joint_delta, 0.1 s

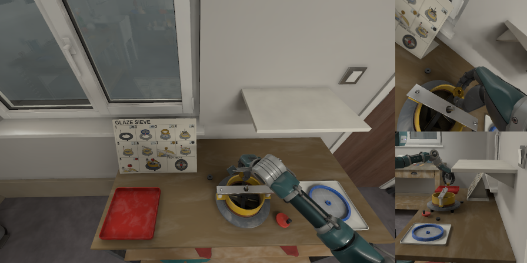R joints 11 44 -26 114 22 -70 39, 496 -213 198, 0 0 -100, 100 -2 0, 23, tips 15 27 124, 23 65 125, 6 65 125, -9 41 57, -21 40 52. Torso joints 857. Base. Camera 133 -9 821, 71 -3 -71, -4 -100 0

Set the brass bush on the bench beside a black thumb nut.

R560431450390466534483485t501512497i499494499m500494498r499501499l500500500 B500500500
